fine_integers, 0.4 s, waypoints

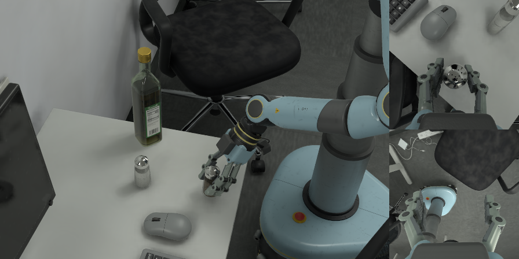R 516 -241 959, 0 0 -100, 0 -100 0, 104. L 256 542 804, 36 44 -82, 77 -64 0, 41. Camera -50 1356 1870, 27 -65 -71, -91 -41 2
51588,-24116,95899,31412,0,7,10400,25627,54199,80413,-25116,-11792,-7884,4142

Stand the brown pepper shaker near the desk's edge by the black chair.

51598,-24122,95890,31414,-1,11,10400,25695,54166,78793,-25114,-11789,-7892,3840
